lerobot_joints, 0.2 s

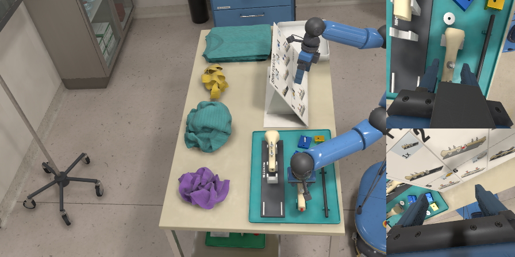R joints -28 20 98 2 -105 -144, 526 28 218, 18 13 -97, -12 -98 -16, 94. L joints 45 19 73 18 -102 -118, 437 470 79, 8 -35 -93, -97 -25 1, 46. Torso joints 831. Base. Camera 216 1498 1504, 36 -60 -71, -92 -36 -17
{"right_j1.pos": -27.7, "right_j2.pos": 20.2, "right_j3.pos": 98.1, "right_j4.pos": 2.1, "right_j5.pos": -105.3, "right_j6.pos": -143.8, "right_grip.pos": 100, "left_j1.pos": 44.5, "left_j2.pos": 19.2, "left_j3.pos": 72.7, "left_j4.pos": 18.3, "left_j5.pos": -102.3, "left_j6.pos": -117.9, "left_grip.pos": 49, "t1.pos": 831.3, "forward.pos": 0.0, "left.pos": 0.0, "turn_left.pos": 0.0}

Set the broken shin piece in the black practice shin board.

{"right_j1.pos": -27.7, "right_j2.pos": 20.3, "right_j3.pos": 97.9, "right_j4.pos": 2.1, "right_j5.pos": -105.3, "right_j6.pos": -143.8, "right_grip.pos": 100, "left_j1.pos": 44.5, "left_j2.pos": 19.6, "left_j3.pos": 67.1, "left_j4.pos": 17.9, "left_j5.pos": -97.2, "left_j6.pos": -119.5, "left_grip.pos": 49, "t1.pos": 831.4, "forward.pos": -0.2, "left.pos": -0.3, "turn_left.pos": 0.0}
